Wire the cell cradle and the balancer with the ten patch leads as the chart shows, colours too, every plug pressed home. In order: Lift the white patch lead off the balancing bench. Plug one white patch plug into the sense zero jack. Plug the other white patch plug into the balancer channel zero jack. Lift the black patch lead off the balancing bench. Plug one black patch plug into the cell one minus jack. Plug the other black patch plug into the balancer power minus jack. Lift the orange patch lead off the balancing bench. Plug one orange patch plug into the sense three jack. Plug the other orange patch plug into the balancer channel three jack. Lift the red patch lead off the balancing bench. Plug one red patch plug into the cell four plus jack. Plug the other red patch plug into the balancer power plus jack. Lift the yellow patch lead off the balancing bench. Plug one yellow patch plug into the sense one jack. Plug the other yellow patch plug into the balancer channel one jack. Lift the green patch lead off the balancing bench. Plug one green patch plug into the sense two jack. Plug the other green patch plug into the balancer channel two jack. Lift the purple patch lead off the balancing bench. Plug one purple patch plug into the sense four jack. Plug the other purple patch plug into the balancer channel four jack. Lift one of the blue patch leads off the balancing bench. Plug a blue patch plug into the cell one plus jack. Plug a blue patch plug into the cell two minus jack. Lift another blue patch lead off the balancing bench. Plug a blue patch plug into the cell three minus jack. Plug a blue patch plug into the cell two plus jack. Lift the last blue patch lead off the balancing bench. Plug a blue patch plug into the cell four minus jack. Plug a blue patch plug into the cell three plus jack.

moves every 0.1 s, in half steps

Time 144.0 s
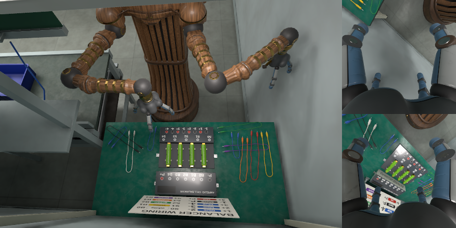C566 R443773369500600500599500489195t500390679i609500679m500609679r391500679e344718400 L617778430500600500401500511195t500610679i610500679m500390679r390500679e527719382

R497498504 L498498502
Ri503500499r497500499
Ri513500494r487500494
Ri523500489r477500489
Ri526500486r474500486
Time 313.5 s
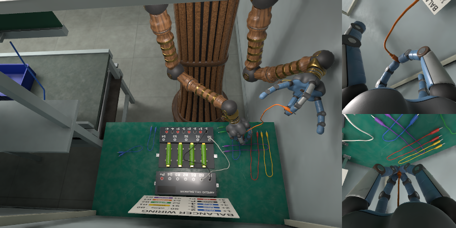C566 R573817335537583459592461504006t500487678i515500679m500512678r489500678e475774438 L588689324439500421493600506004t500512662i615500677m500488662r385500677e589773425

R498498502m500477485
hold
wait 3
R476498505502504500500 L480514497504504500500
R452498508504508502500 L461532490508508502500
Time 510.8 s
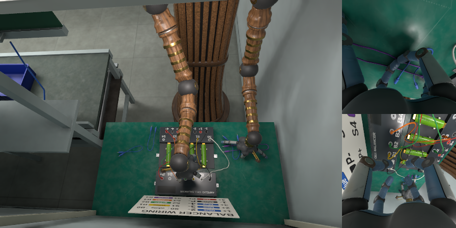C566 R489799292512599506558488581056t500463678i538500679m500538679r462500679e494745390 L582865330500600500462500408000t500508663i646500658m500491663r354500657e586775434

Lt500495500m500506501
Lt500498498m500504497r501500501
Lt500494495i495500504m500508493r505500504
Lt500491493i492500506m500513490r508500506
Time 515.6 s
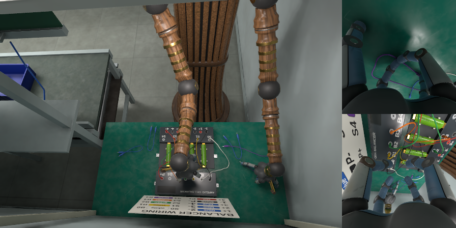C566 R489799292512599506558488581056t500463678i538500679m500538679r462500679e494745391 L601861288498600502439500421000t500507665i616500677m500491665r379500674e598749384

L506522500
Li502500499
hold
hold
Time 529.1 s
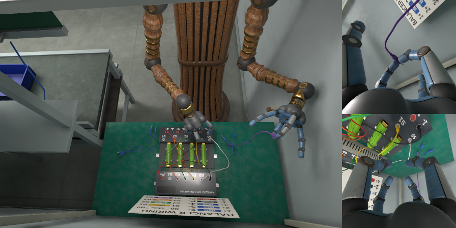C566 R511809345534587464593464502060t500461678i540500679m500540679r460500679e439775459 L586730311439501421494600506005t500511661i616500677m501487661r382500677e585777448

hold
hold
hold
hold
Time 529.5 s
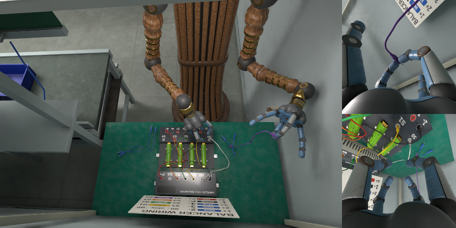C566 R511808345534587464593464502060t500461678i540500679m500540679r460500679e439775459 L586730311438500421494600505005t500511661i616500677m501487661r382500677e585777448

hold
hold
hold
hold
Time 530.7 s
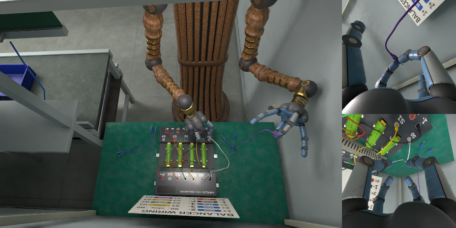C566 R514809344534587464593464502060t500461678i540500679m500540679r460500679e440775459 L586724311438500421494600505005t500511661i616500677m501487661r382500677e587777446

R562506491 L498466502
R577510486 L500464504
R585510484 L500462504
R587510486 L500458502
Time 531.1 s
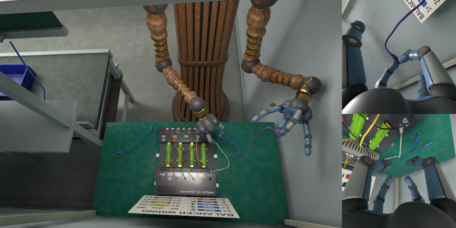C566 R531812341534587464593464502060t500461678i540500679m500540679r460500679e456777455 L586716311438500421494600506005t500511661i616500677m501487661r382500677e591776443

R587510486 L498442502
R585510484 L498426504e547490468
R583510486 L498414504
R580510488 L498412504
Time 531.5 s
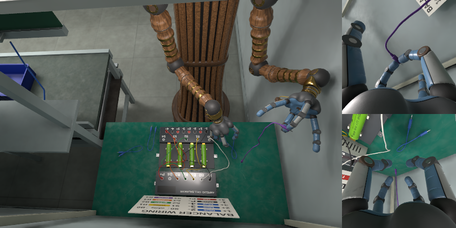C566 R551815337534587464593464502060t500461678i540500679m500540679r460500679e475776452 L587700311438501421494600506005t500511661i616500677m501487661r382500677e600774435

R564506489e566488493 L494424504
R542504492e550490496 L496442504
R520502499 L496468504
R502498502 L494488504
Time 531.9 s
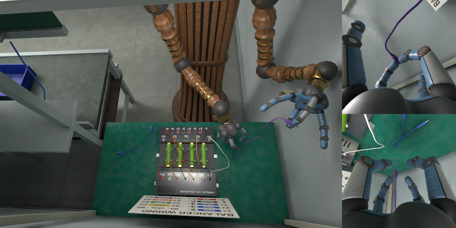C566 R559816335534587464593464502060t500461678i540500679m500540679r460500679e485774451 L587690311438501421494600506005t500511661i616500677m501487661r382500677e608770428

hold
hold
Li499500500m498517487r501500500
hold
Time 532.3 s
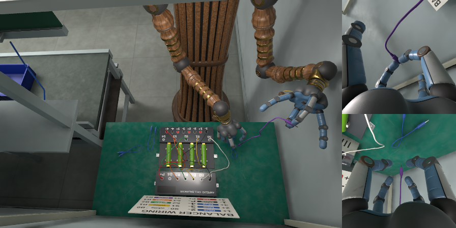C566 R559816335534587464593464502060t500461678i540500679m500540679r460500679e485774451 L586689311438500421494600505004t500511661i616500677m501487661r383500677e608770428

hold
Lr501500500
R498498502
hold
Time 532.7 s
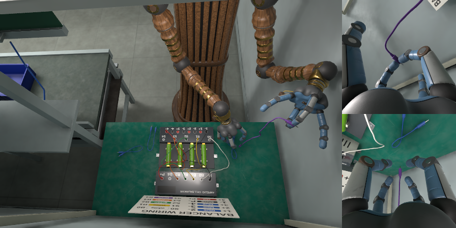C566 R559816335534587464593464502060t500461678i540500679m500540679r460500679e485774451 L587690311438500421493600505004t500512661i615500677m500488661r384500677e608770428

hold
hold
hold
hold
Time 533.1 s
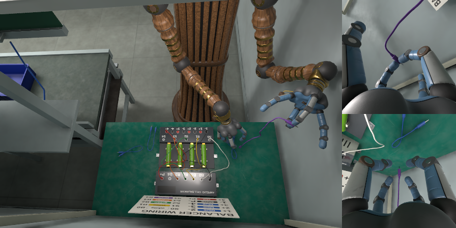C566 R559816335534587464593464502060t500461678i540500679m500540679r460500679e485774451 L587690311438500421493600505004t500512661i615500677m500488661r384500677e608770428

hold
hold
hold
hold
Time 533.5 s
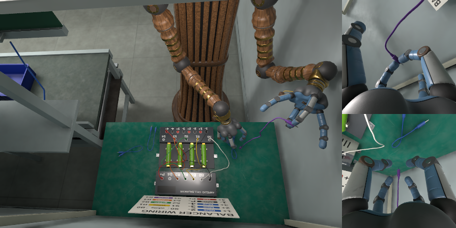C566 R559816335534587464593464502060t500461678i540500679m500540679r460500679e485774451 L586690311438500421493600505004t500512661i615500677m500488661r384500677e608770428

hold
hold
hold
hold
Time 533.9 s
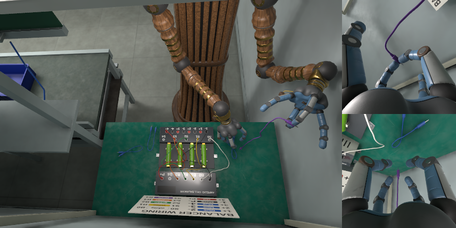C566 R559816335534587464593464502060t500461678i540500679m500540679r460500679e485774451 L587690311438500421493600505004t500512661i615500677m500488661r384500677e608770428

hold
hold
hold
hold
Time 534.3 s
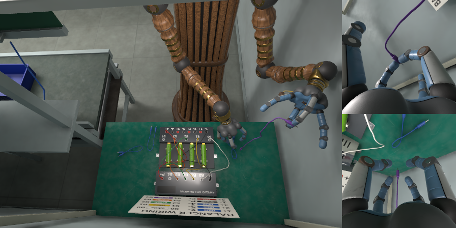C566 R559816335534587464593464502060t500461678i540500679m500540679r460500679e485774451 L587690311438500421493600505004t500512661i615500677m500488661r384500677e608770428

hold
hold
hold
hold
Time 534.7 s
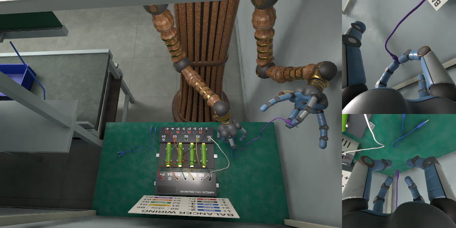C566 R559816335534587464593464502060t500461678i540500679m500540679r460500679e485774451 L587690311438500421493600505004t500512661i615500677m500488661r384500677e608770428

hold
hold
hold
hold
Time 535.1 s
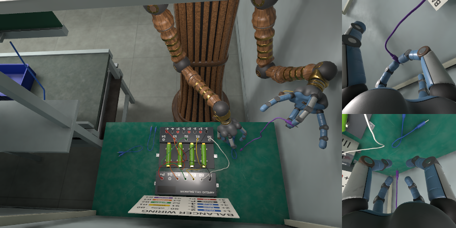C566 R559816335534587464593464502060t500461678i540500679m500540679r460500679e485774451 L587690311438500421493600505004t500512661i615500677m500488661r384500677e608770428

hold
hold
hold
hold
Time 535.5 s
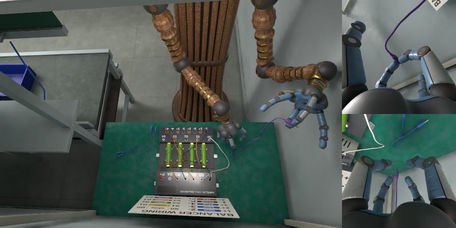C566 R559816335534587464593464502060t500461678i540500679m500540679r460500679e485774451 L587690311438500421493600505004t500512661i615500677m500488661r384500677e608770428

hold
hold
hold
hold
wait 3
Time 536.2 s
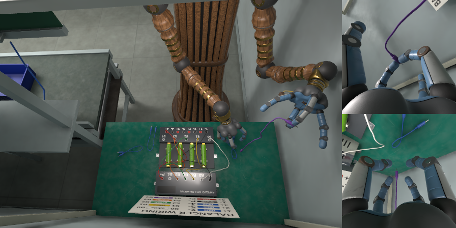C566 R559816335534587464593464502060t500461678i540500679m500540679r460500679e485774451 L587690311438500421493600505004t500512661i615500677m500488661r384500677e608770428

hold
hold
hold
hold
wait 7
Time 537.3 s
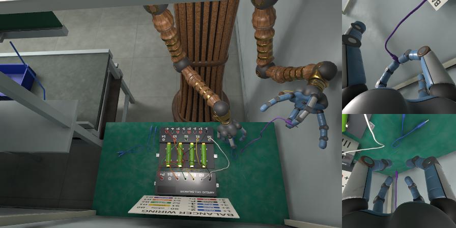C566 R559816335534587464593464502060t500461678i540500679m500540679r460500679e485774451 L587690311438500421493600505004t500512661i615500677m500488661r384500677e608770428

hold
hold
hold
hold
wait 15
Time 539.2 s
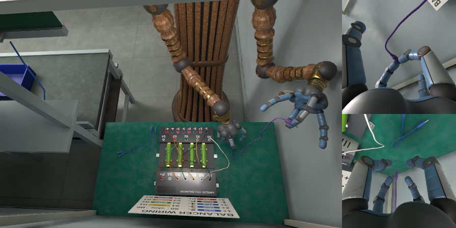C566 R559816335534587464593464502060t500461678i540500679m500540679r460500679e485774451 L587690311438500421493600505004t500512661i615500677m500488661r384500677e608770428

hold
hold
hold
hold
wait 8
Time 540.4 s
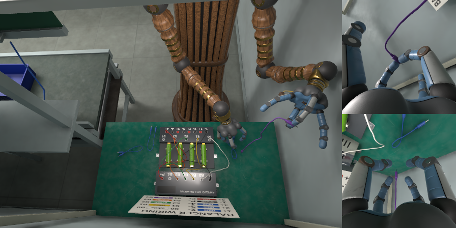C566 R559816335534587464593464502060t500461678i540500679m500540679r460500679e485774451 L587690311438500421493600505004t500512661i615500677m500488661r384500677e608770428

hold
hold
hold
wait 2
R501510486492500498500t500504500i496500500m500496500r504500500
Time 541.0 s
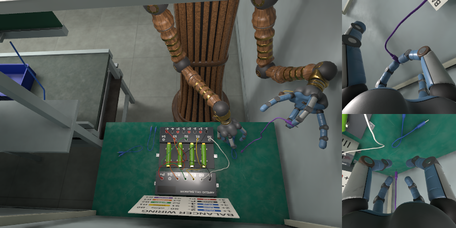C566 R559816334534586463593464502059t500461678i540500679m500540679r460500679e485774451 L587690311438500421493600505004t500512661i615500677m500488661r384500677e608770428

R509522472486500495500t500502500i496500499m500496499r504500499
R518520465488500495500i498500500m500499500r502500500
R524512461490502496500t500501500i499500500m500499500r501500500
R530504461t500505499i493500498m500493498r507500498
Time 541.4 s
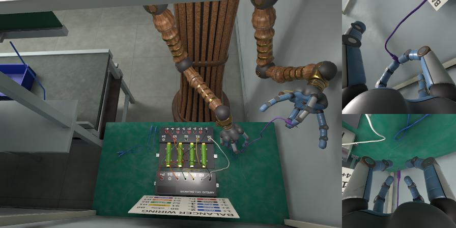C566 R564820325536582456592462505054t500464678i537500678m500537678r463500678e489773449 L586690311438500421494600505004t500512661i615500677m500488661r384500677e608770428

R531498467498500500500t500501500i499500500m500499500r501500500
R525496473t500504501i496500501m500497501r504500501
R517498481t500503501m500498501
R508498492t500504501i496500501r504500501
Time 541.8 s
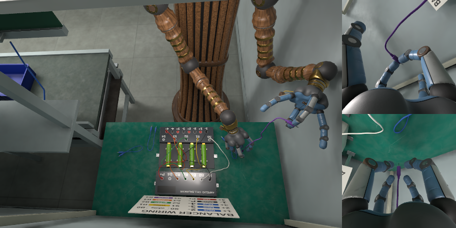C566 R570820320536582456592462505045t500468679i532500679m500533679r468500679e498770445 L587690311438500421493600505004t500512661i615500677m500488661r384500677e608770428

Rt500502499i497500499m500497499r503500499
Rt500507497i490500496m500491497r510500496
Rt500504500i496500500m500496501r504500500
Rt500503501i497500501m500497501r503500501
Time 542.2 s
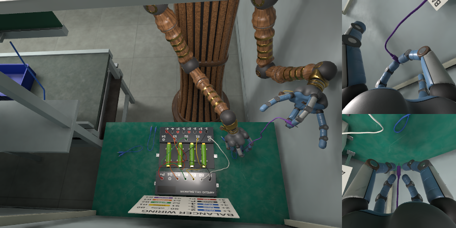C566 R570820320536582456592462505034t500474678i526500678m500527678r474500678e498769445 L586689311438500421493600505004t500512661i615500677m500488661r384500677e608770428

Rt500502502i499500502m500498502r501500502
Rt500504500i496500500m500495500r504500500
Rt500505500i495500500m500495500r505500500
Rt500506500i495500500m500494500r505500500
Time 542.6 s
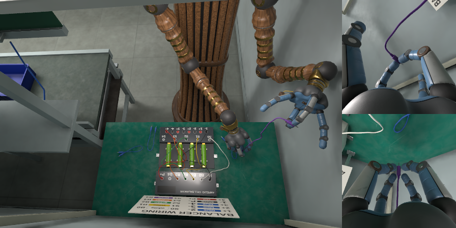C566 R570820319536582456592462505025t500478679i523500679m500523679r477500679e498769445 L587690311438500421493600505004t500512661i615500677m500488661r384500677e608770428

Rt500505500i495500500m500495500r505500500
Rt500505500i494500500m500494500r506500500
Rt500505500i494500500m500494500r506500500
Rt500505500i494500500m500494500r506500500
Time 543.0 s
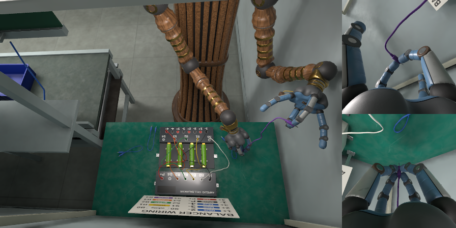C566 R570820319536582456592462505013t500484679i516500679m500517680r484500679e498769445 L587690311438500421493600505004t500512661i615500677m500488661r384500677e608770428

Rt500506500i494500500m500494500r506500500
Rt500501499i496500499m500498499r506500499
Rt500504497i493500496m500493496r506500496
Rt500509494i487500491m500486491r512500491
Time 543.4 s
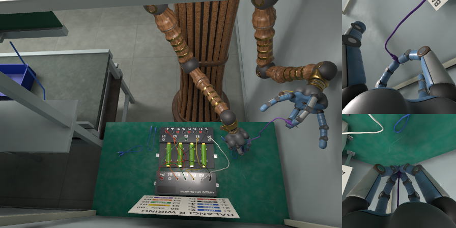C566 R570820319536582456592462505009t500486679i514500680m500514679r486500679e498769445 L587690311438500421493600505004t500512661i615500677m500488661r384500677e608770428

Rt500513493i481500488m500481488r518501488
Rm500482489
hold
hold
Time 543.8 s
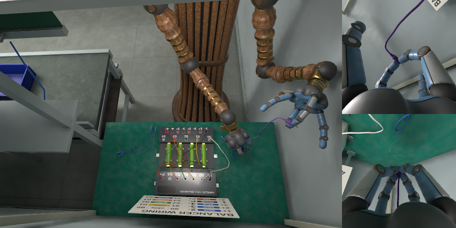C566 R570820319536582456592462505006t500487678i513500679m500513678r487500678e498769445 L587690311438500421493600505004t500512661i615500677m500488661r384500677e608770428

R498486502r516500490
R498476502t500515491i477500485m500477486r522500486
R498482502t500516490i476500484m500476485r523500485
hold
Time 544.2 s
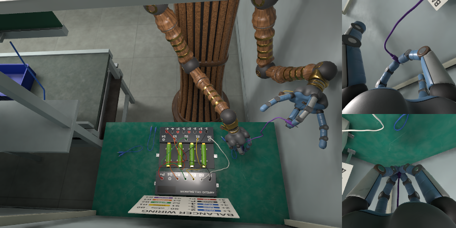C566 R570817319536582456592462505006t500488678i513500679m500513678r487500678e499769444 L586690311438500421493600505004t500512661i615500677m500488661r384500677e608770428

hold
hold
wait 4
R474498509502504500500e496502506 L480514499504504502500
R449498516504508502500 L460532494508508502500
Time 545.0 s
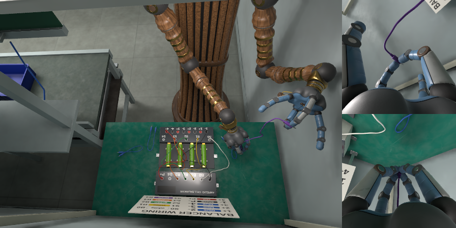C566 R566817321535583456593462502006t500488678i513500679m500513678r488500678e498770445 L584692310436501423493599508004t500512661i615500677m500488661r384500677e608771428

R425496521506510502500 L442550491510512500500
R407496524508512504500 L429562487514514499500m500517487
R399498527510512504500 L421568488516516501500
R399498529512514503500i475499484 L421570490518518501500
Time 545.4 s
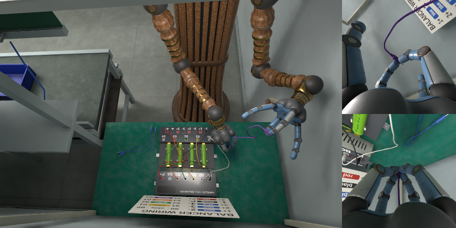C566 R545817326529586458593465491006t500488678i513500679m500513678r488500678e485774449 L568707307428509431494598519004t500512661i615500677m500488661r384500677e602772430

R399498529512514503500 L424570491518518501500
R399498529510514504500 L424570493518518501500
R395498527510514504500 L422570496518520501500
R395498527512514503500 L422570498518520499500
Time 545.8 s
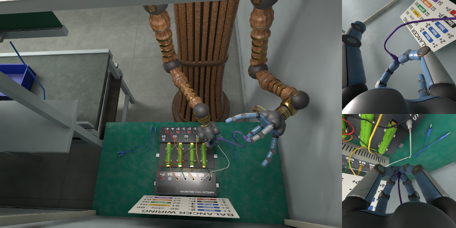C566 R522816332522590462592468478006t500488678i513500679m500513678r487500678e469776452 L550723306418516444496594533004t500512661i615500677m500488661r384500677e598773430

R395498529512514503500 L422570498518520499500
R397498529512514505500 L420570500520520501500
R397498527512514505500e446500508 L422570502520520501500e505494480
R397498527510514504500e442498509 L422570502520520501500
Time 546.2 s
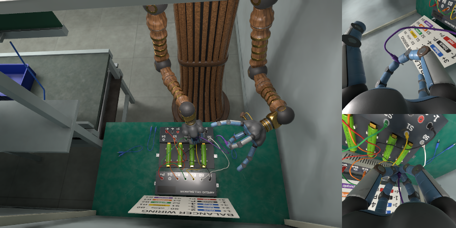C566 R499816338515593467590474466006t500488678i513500679m500513678r487500678e455777455 L532740306411522461502588547004t500512661i615500677m500488661r384500677e597772427

R397498529510514504500e451496512 L424570501520522499500
R395498529512516503500e459496514 L422570506522524499500
R397498529512514503500e462494512 L422570508522522501500
R397498527512514503500e469496513 L422570508522524501500
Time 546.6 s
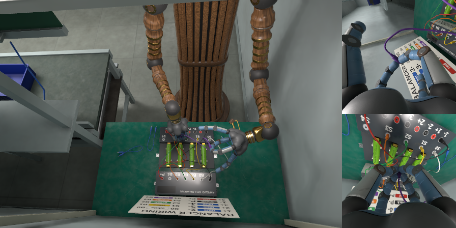C566 R476816344509596474586479454006t500488678i513500679m500513678r488500678e442775459 L514756308405526482511579560004t500512661i615500677m500488661r384500677e598770420

R397496527510514504500 L424568507524526501500
R399500529510514506500 L424568507524526501500
R403508528510514506500 L428566507524526501500
R409520524510514504500e480494511 L432562509526526501500
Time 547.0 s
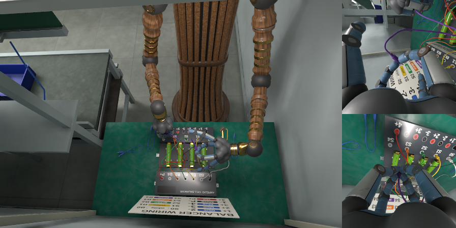C566 R454817350504598480581485443006t500488678i513500679m500513678r488500678e434774464 L498772310404526508524567571004t500512661i615500677m500488661r384500677e597764406

R433542519508510504500 L436558509524526501500
R459564514506506504500 L442552507522524501500
R482574507 L456540504520518499500
R496576504 L470526503514514499500
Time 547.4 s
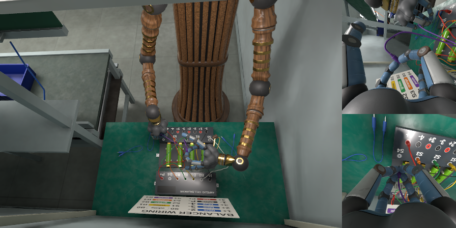C566 R445832352502599484579489440006t500488678i513500679m500513678r488500678e431773467 L486783311407522528536554576004t500512661i615500677m500488661r384500677e590755390

R502568504 L486512505506508500500
R500552504e496500500
R502526504
R502506504
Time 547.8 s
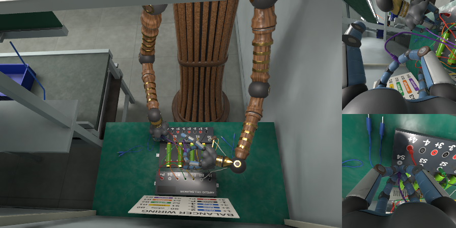C566 R445842353502599484579489440006t500488678i513500679m500513678r488500678e429773468 L485784312407521531538553576004t500512661i615500677m500488661r384500677e588753386

hold
hold
hold
hold
R504498500
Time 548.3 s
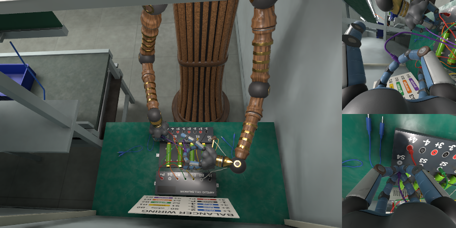C566 R445842353502599484579489440006t500488678i513500679m500513678r488500678e429773468 L485784312407522531538553576004t500512661i615500677m500488661r384500677e588753386

L504498502
hold
R502498502
L502496504
hold
